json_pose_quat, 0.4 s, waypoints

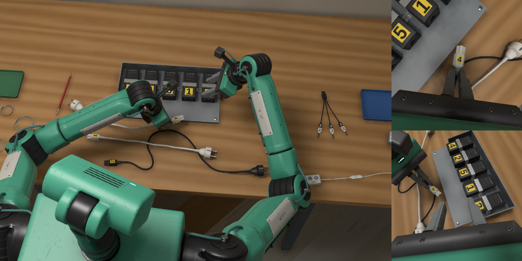R 686 -155 160, 8 64 -77, 99 -13 0, 42. L 602 -32 63, 18 -29 -94, -83 -56 2, 8. Camera -243 -230 1539, 49 6 -87, 13 -99 1
{"right": {"position": [0.686, -0.155, 0.160], "rotation": [0.224, -0.706, -0.620, -0.257], "gripper": 0.042}, "left": {"position": [0.602, -0.032, 0.063], "rotation": [0.088, 0.871, -0.459, 0.149], "gripper": 0.008}}

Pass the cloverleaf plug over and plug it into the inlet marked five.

{"right": {"position": [0.694, -0.158, 0.156], "rotation": [0.226, -0.707, -0.614, -0.267]}, "left": {"position": [0.611, -0.029, 0.052], "rotation": [0.046, 0.944, -0.282, 0.164], "gripper": 0.000}}
